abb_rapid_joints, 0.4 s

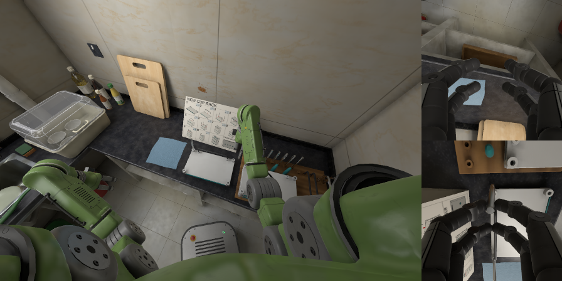R joints 5 -8 58 62 121 146 -39, 505 -238 191, 0 -1 -100, -90 43 0, 8, tips 19 -13 147, 18 11 146, -18 7 145, -18 -7 145. L joints 44 -10 40 93 126 156 -30, 397 435 205, 22 -6 -97, 26 96 0, 32, tips 18 24 146, 18 -24 147, -18 -24 147, -18 24 147. Torso joints 800. Base. Camera 105 -11 858, 57 -9 -81, -16 -99 0
T_ROB_R: MoveAbsJ [5.3,-8.2,58.5,61.7,120.8,146.1,-38.9], vmax, fine, tool0;
T_ROB_R: g_MoveTo 8.2;
T_ROB_R: Set_thumb [18.5,-13.1,146.7];
T_ROB_R: Set_index [18.4,11.1,146.4];
T_ROB_R: Set_middle [-18.4,7.1,144.9];
T_ROB_R: Set_ring [-18.4,-7.2,145.2];
T_ROB_L: MoveAbsJ [44.1,-9.9,40.2,92.6,125.7,155.7,-29.9], vmax, fine, tool0;
T_ROB_L: g_MoveTo 31.7;
T_ROB_L: Set_thumb [18.4,24.1,146.5];
T_ROB_L: Set_index [18.4,-23.7,146.7];
T_ROB_L: Set_middle [-18.4,-23.7,146.7];
T_ROB_L: Set_ring [-18.4,23.7,146.7];
Set_torso [799.7];
Set_base [0.0,0.0,0.0];

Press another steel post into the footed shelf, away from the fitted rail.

T_ROB_R: MoveAbsJ [-12.2,-8.0,55.8,65.3,118.3,149.7,-24.2], vmax, fine, tool0;
T_ROB_R: g_MoveTo 0.0;
T_ROB_R: Set_thumb [18.5,-6.9,143.5];
T_ROB_R: Set_index [18.4,1.1,142.5];
T_ROB_R: Set_middle [-18.4,1.9,142.8];
T_ROB_R: Set_ring [-18.4,-1.8,143.1];
T_ROB_L: MoveAbsJ [44.1,-9.8,40.1,92.6,125.8,155.7,-29.9], vmax, fine, tool0;
T_ROB_L: g_MoveTo 31.6;
T_ROB_L: Set_thumb [18.4,24.0,146.5];
T_ROB_L: Set_index [18.4,-23.7,146.9];
T_ROB_L: Set_middle [-18.4,-23.7,146.9];
T_ROB_L: Set_ring [-18.4,23.7,146.9];
Set_base [0.1,0.0,0.0];
